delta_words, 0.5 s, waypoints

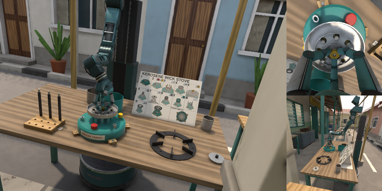R -164 461 939, 0 100 1, -97 0 24, 21, tips 0 -19 151, 16 9 151, -16 9 152. Base. Camera 595, 4 36 93, 99 -12 0

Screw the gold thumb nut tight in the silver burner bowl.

R up 2 cw 60 close 13t500501500i499499499m501499499 B500500500
